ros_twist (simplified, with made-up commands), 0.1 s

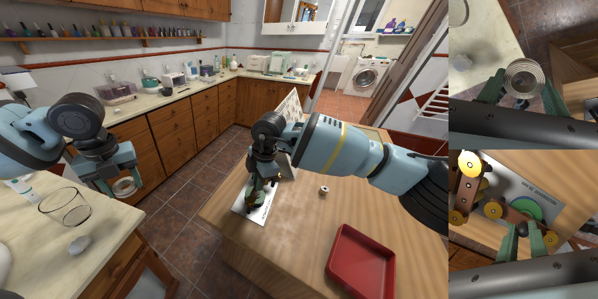R 551 -46 96, 0 0 -100, -92 -38 0, 18. L 430 317 161, 0 -1 -100, 63 -77 0, 56. Base. Head 9 37. Camera 213 13 487, 79 12 -60, 15 -99 0

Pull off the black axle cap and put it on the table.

right_twist: {linear: {x: 0.002, y: -0.076, z: 0.051}, angular: {x: 0.00, y: 0.00, z: -0.35}}
right_gripper: {position: 0.008}
left_twist: {linear: {x: 0.000, y: 0.000, z: 0.000}, angular: {x: 0.00, y: 0.00, z: 0.00}}
left_gripper: {position: 0.048}
cmd_vel: {linear: {x: 0.000, y: 0.000}, angular: {z: 0.00}}
head: {pan: 0.00, tilt: 0.00}
